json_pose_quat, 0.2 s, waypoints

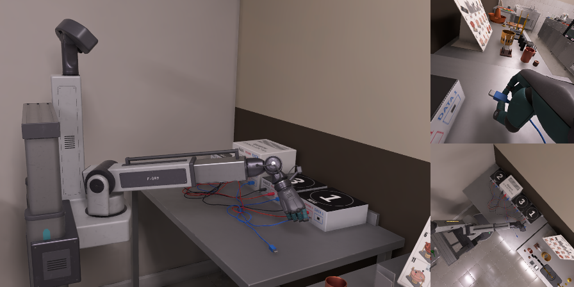R 689 -422 55, 41 -1 -91, -21 -97 -9, 0, tips 18 35 104, 19 60 104, 7 32 70, -8 29 64, -17 31 56. Base. Camera -189 -1574 683, 40 89 -24, 92 -40 3
{"arm": {"position": [0.689, -0.422, 0.055], "rotation": [0.020, -0.971, 0.110, -0.209], "gripper": 0.000, "thumb": [0.018, 0.035, 0.104], "index": [0.019, 0.060, 0.104], "middle": [0.007, 0.032, 0.070], "ring": [-0.008, 0.029, 0.064], "little": [-0.017, 0.031, 0.056]}, "base": [0.000, 0.000, 0.000]}

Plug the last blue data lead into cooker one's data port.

{"arm": {"position": [0.703, -0.408, 0.053], "rotation": [0.041, -0.976, 0.035, -0.209], "thumb": [0.020, 0.052, 0.094], "index": [0.022, 0.044, 0.093], "middle": [0.007, 0.033, 0.070], "ring": [-0.009, 0.029, 0.063], "little": [-0.016, 0.031, 0.057]}}
